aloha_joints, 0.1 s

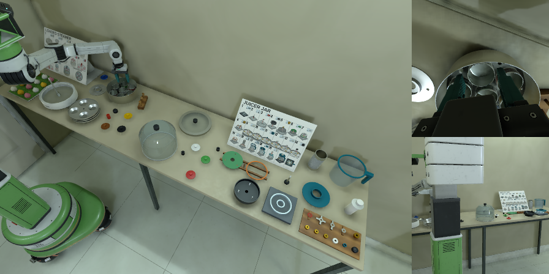R joints -35 71 92 75 -72 -83 -69, 866 -62 892, 0 0 -100, 48 -88 0, 59. Torso joints 485. Base. Camera -108 -1141 1977, 57 24 -79, 44 -90 4
[-0.618, 1.243, 1.603, 1.307, -1.262, -1.454, -1.208, 0.63, 0.485, 0.000, 0.000, 0.000]

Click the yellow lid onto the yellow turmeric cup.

[-0.626, 1.275, 1.589, 1.373, -1.283, -1.493, -1.257, 0.34, 0.485, 0.000, 0.000, 0.000]
